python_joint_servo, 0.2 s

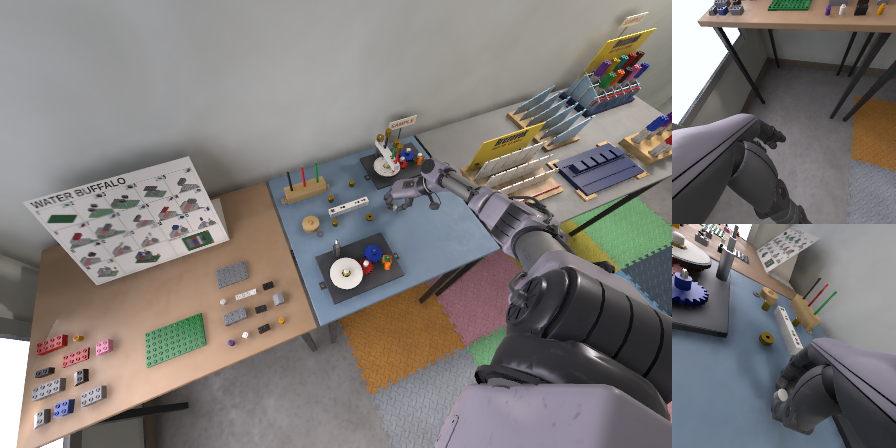R joints -2 52 56 100 -48 -74, 362 -629 13, 5 2 -100, 93 37 6, 15, tips 16 34 122, 22 62 124, 5 64 124, -11 40 64, -27 38 57. L joints -62 26 133 20 -56 34, 76 287 51, -41 -34 -84, -86 -17 49, 96, tips 15 12 123, 26 -105 124, 5 -106 125, -16 -106 122, -40 -102 103. Torso joints 540. Base. Head -53 60. Camera 200 -53 856, 30 -40 -87, -80 -60 0
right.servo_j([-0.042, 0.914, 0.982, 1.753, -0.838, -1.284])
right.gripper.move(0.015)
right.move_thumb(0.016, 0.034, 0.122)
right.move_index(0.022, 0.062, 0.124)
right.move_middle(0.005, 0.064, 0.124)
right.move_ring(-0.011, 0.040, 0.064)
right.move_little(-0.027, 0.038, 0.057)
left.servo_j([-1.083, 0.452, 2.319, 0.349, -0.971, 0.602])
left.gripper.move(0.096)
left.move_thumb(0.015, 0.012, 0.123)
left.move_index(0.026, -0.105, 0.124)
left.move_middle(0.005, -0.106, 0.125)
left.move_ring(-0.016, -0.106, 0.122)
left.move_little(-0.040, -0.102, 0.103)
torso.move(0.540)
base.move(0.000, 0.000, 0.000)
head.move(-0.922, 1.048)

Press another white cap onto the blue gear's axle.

right.servo_j([-0.041, 0.912, 0.978, 1.760, -0.837, -1.292])
right.gripper.move(0.000)
right.move_thumb(0.017, 0.042, 0.120)
right.move_index(0.022, 0.058, 0.123)
right.move_middle(0.005, 0.060, 0.123)
right.move_ring(-0.011, 0.040, 0.061)
right.move_little(-0.027, 0.038, 0.055)
left.servo_j([-1.084, 0.452, 2.320, 0.348, -0.971, 0.603])
